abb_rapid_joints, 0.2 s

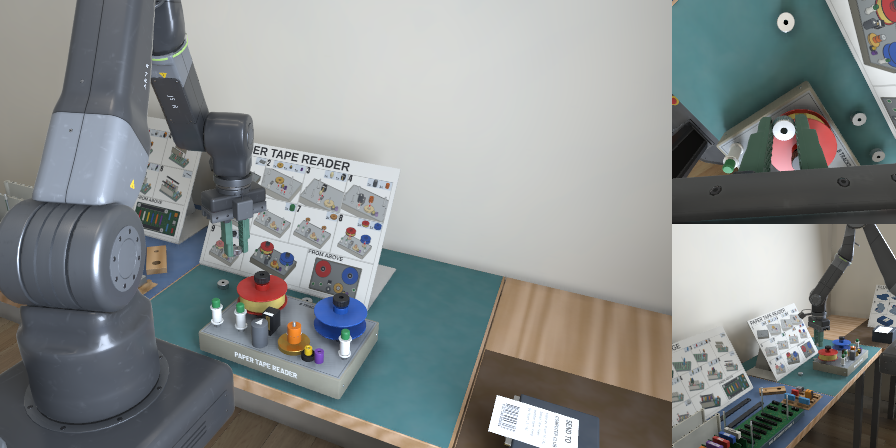R joints -19 43 104 0 33 -42, 468 76 888, 0 0 -100, 88 -48 0, 20. Torso joints 510. Base. Camera -298 -470 1389, 82 36 -43, 42 -91 4
MoveAbsJ [-19.5,42.5,104.3,0.5,33.2,-42.2], vmax, fine, tool0;
g_MoveTo 20.4;
Set_torso [509.9];
Set_base [0.0,0.0,0.0];

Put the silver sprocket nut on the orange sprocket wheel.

MoveAbsJ [-15.2,41.0,108.3,0.4,30.9,-68.4], vmax, fine, tool0;
g_MoveTo 0.0;
Set_base [0.0,0.2,0.0];
